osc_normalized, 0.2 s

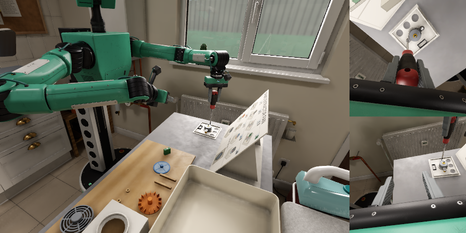R 539 -219 234, 11 88 -46, 99 -12 0, 56. L 734 -9 180, 0 0 -100, -89 -45 0, 33. Base. Camera 810 -886 525, -28 84 -47, 94 33 3

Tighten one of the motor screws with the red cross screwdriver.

[0.000, 0.000, 0.000, 0.000, 0.000, 0.000, -0.02, 0.007, 0.005, -0.001, -0.006, 0.008, -0.661, 1.00, 0.000, 0.000, 0.000]
